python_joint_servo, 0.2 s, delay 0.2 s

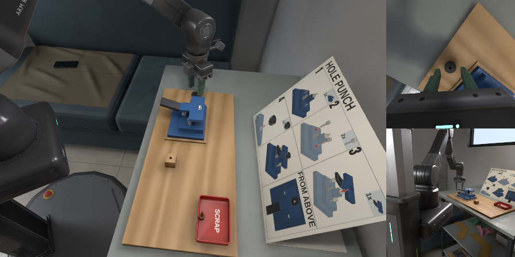R joints -6 57 74 0 49 -1, 636 -4 823, 0 0 -100, 12 -99 0, 44. Torso joints 464. Camera 312 -538 1346, 33 55 -77, 87 -48 3
arm.servo_j([-0.107, 0.991, 1.296, 0.002, 0.853, -0.019])
arm.gripper.move(0.044)
torso.move(0.464)

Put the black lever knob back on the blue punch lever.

arm.servo_j([-0.107, 1.027, 1.295, 0.001, 0.815, -0.277])
